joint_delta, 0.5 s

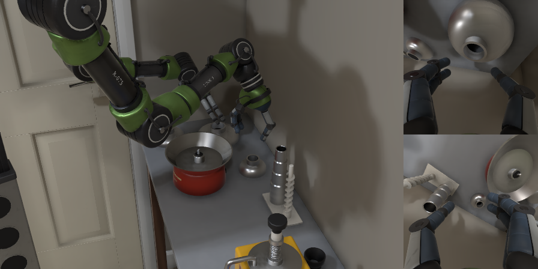R joints -18 20 83 -35 -96 -104, 589 -111 232, -4 7 -100, -44 89 8, 59, tips 0 -39 145, 12 38 146, -12 38 147. L joints 1 19 58 -23 -43 -91, 677 211 91, 37 -38 -85, 42 88 -21, 74, tips 0 46 146, 12 -45 147, -12 -45 147. Torso joints 815. Camera -176 -1160 1101, 41 72 -56, 86 -51 -2

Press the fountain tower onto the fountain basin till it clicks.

R592563401500542506501t500500500i500500500m500501500 L500499502500500499501t500500500i500500500m500500500
